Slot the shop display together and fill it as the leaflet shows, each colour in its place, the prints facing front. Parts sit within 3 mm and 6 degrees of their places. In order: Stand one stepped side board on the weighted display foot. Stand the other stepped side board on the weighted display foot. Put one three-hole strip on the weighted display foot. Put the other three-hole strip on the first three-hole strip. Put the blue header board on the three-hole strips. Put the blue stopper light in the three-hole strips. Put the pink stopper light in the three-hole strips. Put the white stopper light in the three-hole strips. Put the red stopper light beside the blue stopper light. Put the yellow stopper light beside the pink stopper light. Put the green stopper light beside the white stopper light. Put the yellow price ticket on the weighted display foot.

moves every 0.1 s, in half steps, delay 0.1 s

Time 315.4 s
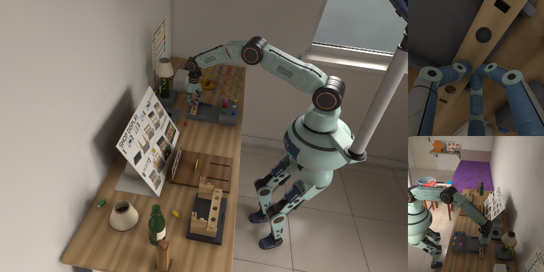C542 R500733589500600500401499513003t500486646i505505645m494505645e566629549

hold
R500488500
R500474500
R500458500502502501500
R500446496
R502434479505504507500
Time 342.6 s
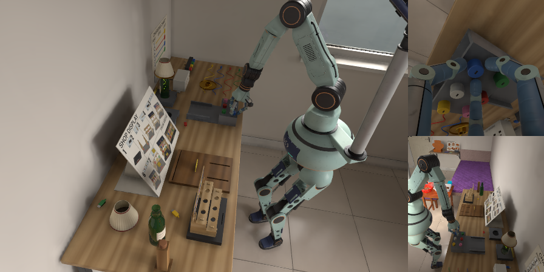C542 R558721559481598502402481507030t500477647i520511647m480512647e595580534

hold
Rt500506500i495497500m504498500
hold
Rt500506500i494497500m504498500
Rt500506500i494497500m505497500
Rt500501499i499500499
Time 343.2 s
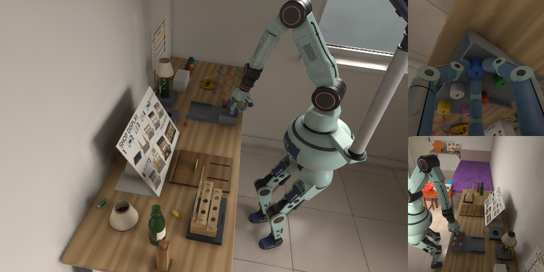C542 R558721559481598502402481507021t500482647i516509648m483510647e594580534

Rt500503498i496498498m502499499
Rt500508496i490494495m507496496
Rt500510496i487493494m510494494
Ri488493494
hold
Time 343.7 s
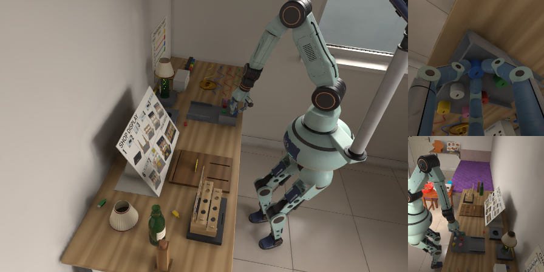C542 R558721559481598502402481507018t500483647i515509647m484509646e594580534

Rm509495495
hold
hold
R500488500
R500472500
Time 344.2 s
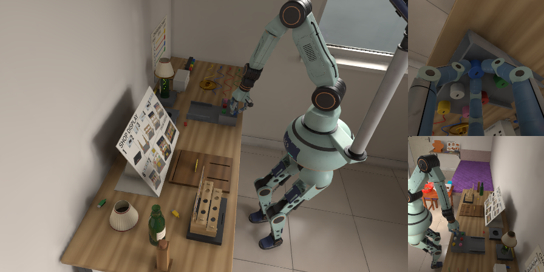C542 R558721559481598502402481507018t500483647i515508647m484509646e594580534

R500458500
R500448500
R500442500
R499440497
R495444482504498502500
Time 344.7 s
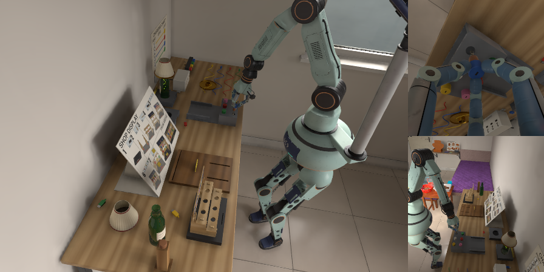C542 R558707559481598502402480507018t500484647i515509647m484509646e603573529

R493452461505496504500
R487468431505492504500
R481482408506486505500
R479488398505484507500
R480488395503484508500i489492494m510495495
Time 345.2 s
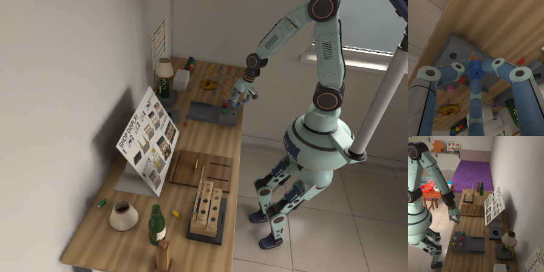C542 R554698542476597505403476498018t500484647i515509647m484509646e612566517

R481488397500486509500t500510496i487491493m512495495
R481490399499488511500t500511495i486490492m513494494
R481490397496488509500t500512494i485490491m513493493
R481488399494490508500
R479486398491492509500
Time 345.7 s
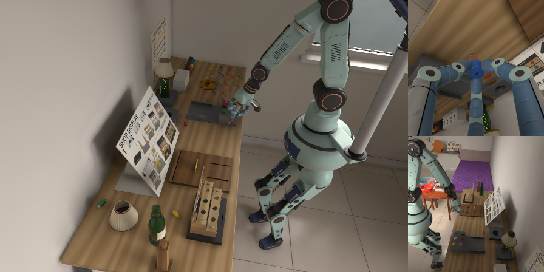C542 R549695514468595502406468487018t500484647i515508647m485509646e617564508

R480488396488492507500t500511495
R479488394487494505500
R476488395486498502500
R478488396486500497500
R479488394487500496500
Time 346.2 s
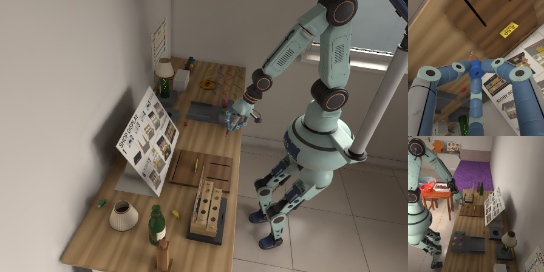C542 R543692486464593491408463487017t500484647i515508647m485509646e617564502

R479486394487500496500
R479488394490502493500
R477488393493502492500
R476490395494502490500
R478492396497504492500
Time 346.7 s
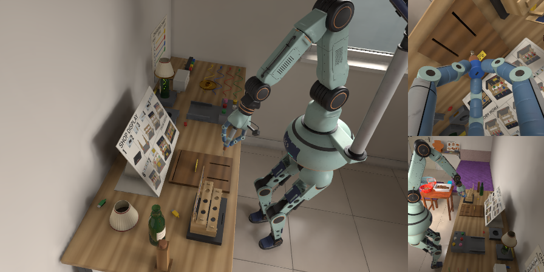C542 R537688458469594484406467491017t500484647i515508647m485509646e612567495

R478492396499506493500
R477494397504506493500t500510495i486491492m511493494
R474496398505506494500t500511495i485491492m512492494
R473498396506508496500t500508496i489493494m508495496
R473502396507508499500
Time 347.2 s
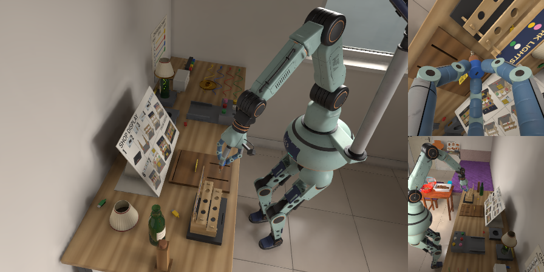C542 R531687429475596488403474496018t500484647i515508647m485509646e603574481

R472504399508508502500
R472504397509510504500t500509496i488493494m509495496
R472506402508512506500t500510496i487492493m511494495
R472510408505514507500t500511495i485491492m512493494
R474520427505512507500t500512494m513493493
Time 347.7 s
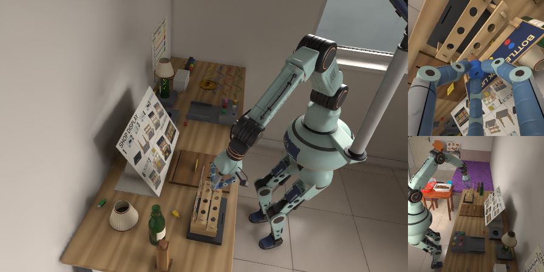C542 R523688402472596499404473504018t500484647i515508647m485509646e595590462

R476526450504510506500
R480522472t500512495
R486518487t500510496i487491493m511494495
R494510495499500502500t500509497i488492494m509495496
R498502499t500508496i489493494
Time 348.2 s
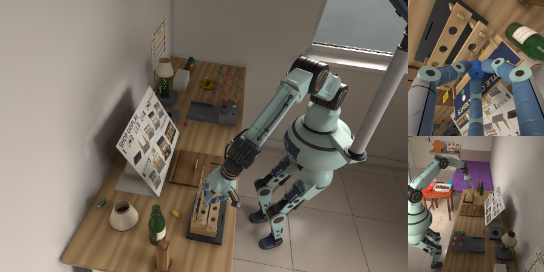C542 R518693392470595503405470509018t500484647i515508647m485509646e591604451

hold
hold
R500502500
R499506497498500499500
R499510497496500498500
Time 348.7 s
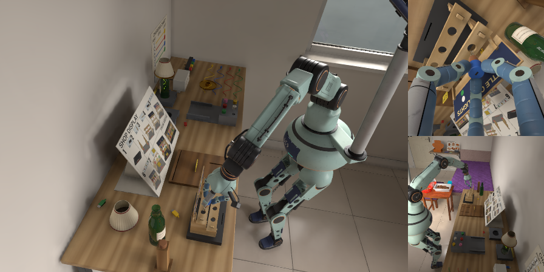C542 R518694392469595503405469509018t500484647i515508647m485509646e591604451

R498512499
R498512499
R498512499
R498512499
R499510502
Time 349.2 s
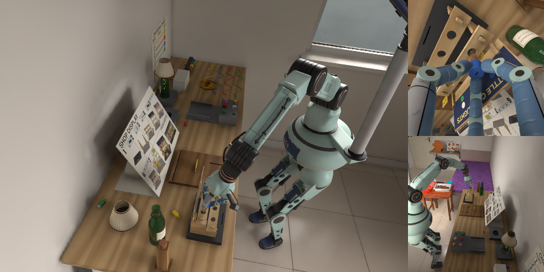C542 R517697392470595501405470510018t500484647i515508647m485509646e590605451

R499510502
R498510499
R498512499
R498510499
R498510499
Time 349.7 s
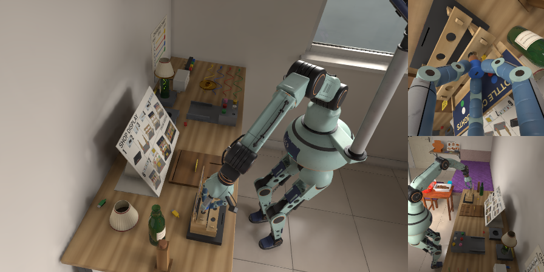C542 R517700392470595501405470510018t500484647i515508647m485509646e589607450

R498512499
R497512501
R497510501
R500510500
R500512500
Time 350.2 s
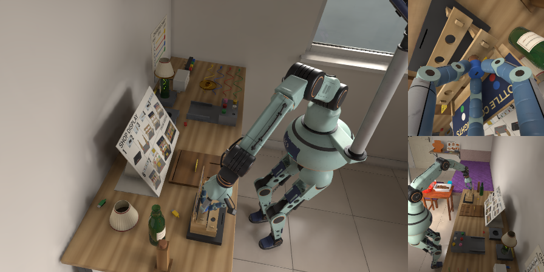C542 R516703392470595501405470510018t500484647i515508647m485509646e588609450

R498512499
R497510501
R497510501
R500512500
R500510500
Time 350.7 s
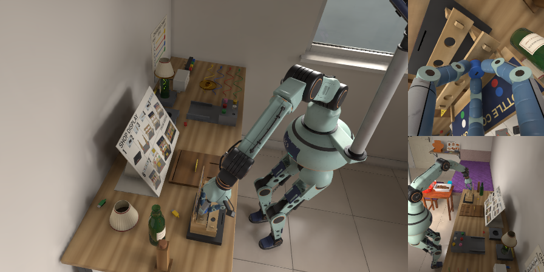C542 R516706392470595501405470510018t500484647i515508647m485509646e588610449

R498508499
hold
hold
hold
Rt500506498i491494496m507496497
Rt500502499i497498499m502499499
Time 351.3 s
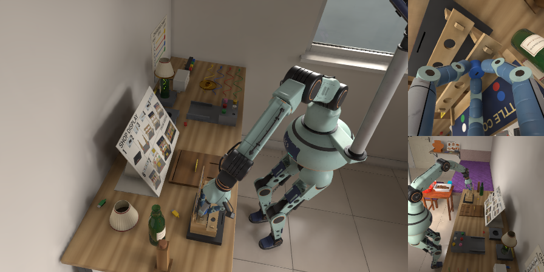C542 R515707392470595501405470510018t500484646i515508647m485509646e587611449

Rt500499500i501501500m499501500
R500502500t500497500i503502500m497502500
Rt500495500i504502500m496502500
Rt500493500i506503499m494503500
Rt500495500i504502499m497502500
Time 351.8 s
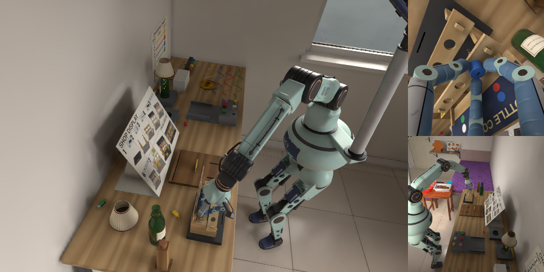C542 R515708392470595501405470510026t500479647i518511647m481511646e587611449

hold
hold
hold
R502484501
R506468501
R517456506
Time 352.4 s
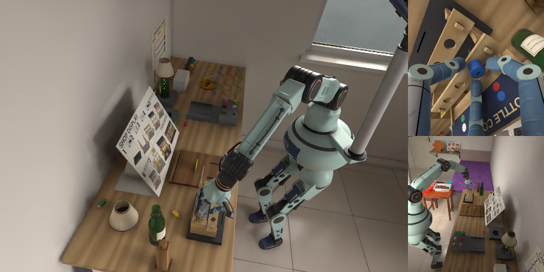C542 R516706392470595501405470510033t500476647i522512646m479513646e587610449

R528452516500498500500
R537462543497492496500
R541478571492488494500t500501500i499500500m500499500
R530494593489488495500t500504498i495497498m505497498
R517502606488492497500t500501500i499500500m500499500
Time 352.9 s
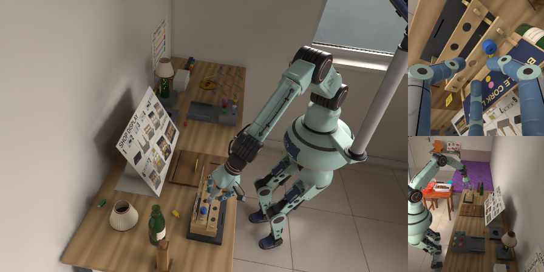C542 R524696400471596497404472505033t500476647i522512646m479513646e593595458

R512506606487494498500m500500501
R514508607486496502500i501501501
R513508609488498505500
R513506609491498509500
R513508609492500512500
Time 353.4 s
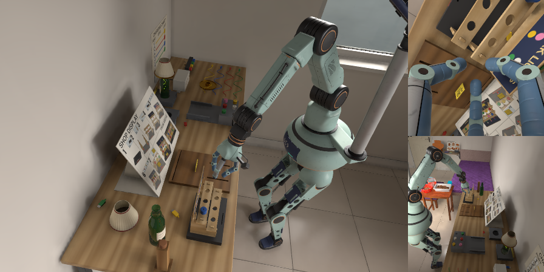C542 R528698429470594483405470503031t500477647i520512646m479512647e597580477

R515508605496502513500
R514508607499502515500
R514506607501502516500
R512506606505502513500
R511508610507502512500
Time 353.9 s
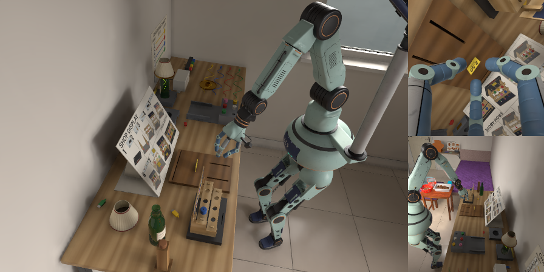C542 R532700458457588480410458505031t500477647i520512647m479512647e602572491

R511506610512504512500
R510506607514504512500
R511506608518504509500
R511508608520504505500
R512508606521506502500
